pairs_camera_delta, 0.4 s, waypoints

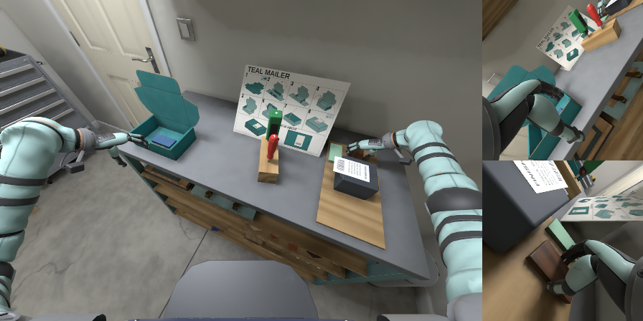R 494 -19 686, 8 51 86, -87 -38 31, 43, tips 13 12 104, 18 68 105, 4 68 105. L -343 -19 520, 11 51 85, -63 70 -34, 73, tips 13 3 104, 17 -81 105, 3 -82 105. Base. Head 0 46. Camera 545, 0 -63 -78

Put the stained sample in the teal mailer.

R: position x=+1 y=-10 z=-12 grip=-15 thumb thumb_x=+4 thumb_y=+41 thumb_z=-15 index index_x=-1 index_y=-28 index_z=-7 middle middle_x=+0 middle_y=-16 middle_z=-4 | L: position x=-1 y=+0 z=+0 grip=-1 thumb thumb_x=+0 thumb_y=+0 thumb_z=+0 index index_x=+0 index_y=+0 index_z=+0 middle middle_x=+0 middle_y=-1 middle_z=+0 | base forward=+0 left=+0 turn_left=+0.0 | head pan=+0.9 tilt=+0.0
